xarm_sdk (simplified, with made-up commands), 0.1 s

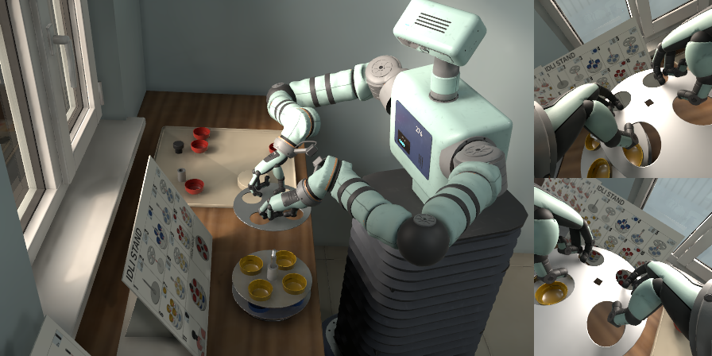R 474 -19 177, 3 35 -94, 100 -3 2, 18, tips 13 18 91, 14 58 92, 5 37 53. L 476 65 178, 1 -34 -94, -100 3 -2, 18, tips 13 -18 91, 14 -58 92, 5 -37 53. Base. Camera 842 1094 1070, -25 -77 -58, -96 28 5
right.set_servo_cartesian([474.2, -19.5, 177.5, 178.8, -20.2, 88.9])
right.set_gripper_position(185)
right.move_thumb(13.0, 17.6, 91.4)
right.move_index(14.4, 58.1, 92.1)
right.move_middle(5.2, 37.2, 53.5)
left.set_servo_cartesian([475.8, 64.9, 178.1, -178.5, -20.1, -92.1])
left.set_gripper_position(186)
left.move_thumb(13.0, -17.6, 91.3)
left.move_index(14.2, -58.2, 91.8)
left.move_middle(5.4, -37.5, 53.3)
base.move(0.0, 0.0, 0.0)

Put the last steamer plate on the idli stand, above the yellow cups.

right.set_servo_cartesian([487.1, 31.4, 184.9, 178.7, -20.3, 89.6])
right.set_gripper_position(29)
right.move_thumb(13.3, 20.2, 89.9)
right.move_index(15.3, 52.1, 89.9)
right.move_middle(5.2, 37.3, 53.8)
left.set_servo_cartesian([488.3, 116.8, 186.0, -178.9, -20.4, -90.7])
left.set_gripper_position(29)
left.move_thumb(13.3, -20.2, 90.1)
left.move_index(15.1, -53.1, 89.7)
left.move_middle(5.4, -37.5, 53.2)
base.move(0.0, 0.1, 0.0)
